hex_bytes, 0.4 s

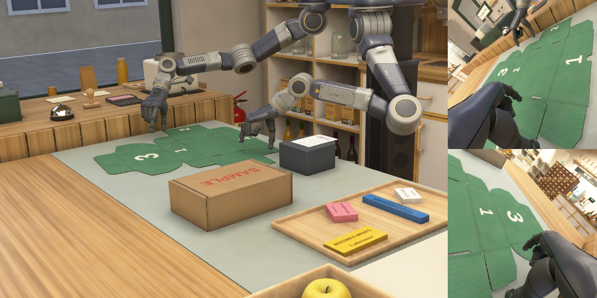R -257 496 1964, -6 98 -17, -31 -17 -93, 54, tips 15 0 124, 15 93 125, 6 44 74, -10 40 66, -21 39 60. L 75 497 1731, -17 98 6, 93 17 -32, 53, tips 15 0 125, 15 -93 125, 6 -44 74, -10 -40 66, -22 -39 60. Base. Camera 1338, -1 28 96, 100 5 0

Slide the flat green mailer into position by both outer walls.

8177DA8D280080080071D8008008008008008008008008008008008008008008007EE7FA8D7800800800713800800800800800800800800800800800800800800800800800800
